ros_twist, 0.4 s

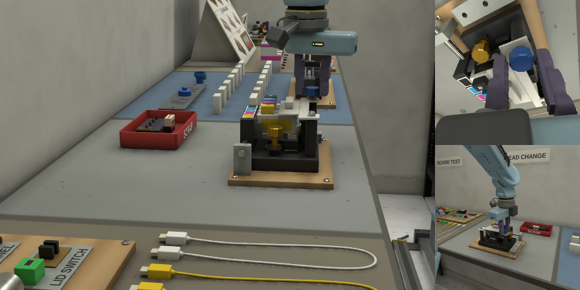R 409 -32 959, 0 0 -100, -97 23 0, 27. Base. Camera 406 961 1141, 13 -95 -27, -99 -14 -1

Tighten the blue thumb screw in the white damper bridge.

twist: {linear: {x: -0.010, y: 0.025, z: 0.000}, angular: {x: 0.00, y: 0.00, z: 1.92}}
gripper: {position: 0.027}
cmd_vel: {linear: {x: 0.000, y: 0.000}, angular: {z: 0.000}}
